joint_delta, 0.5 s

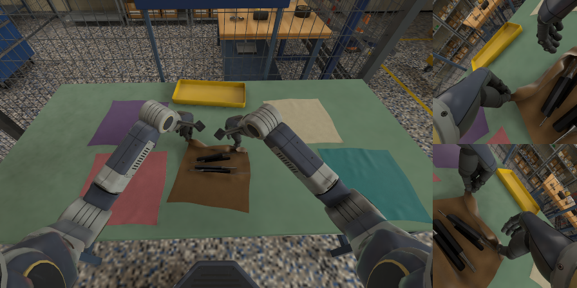R joints 28 44 -64 94 26 -76 25, 542 -60 913, 2 0 -100, 94 34 2, 31, tips 15 24 124, 21 70 125, 4 70 125, -13 70 122, -28 71 109. L joints 27 41 -54 90 23 -76 18, 571 104 907, 2 0 -100, -97 26 -2, 0, tips 14 -41 125, 21 -51 126, 3 -49 125, -13 -47 122, -28 -49 110. Torso joints 599. Base. Head 0 52. Camera 109 0 1453, 61 0 -79, 0 -100 0

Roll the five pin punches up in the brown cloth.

R483513501477539522452495t500501501i500498500m500498500r500499500l500500500 Lt505468484i499519491m501507496r500500500l500500500 B500500500
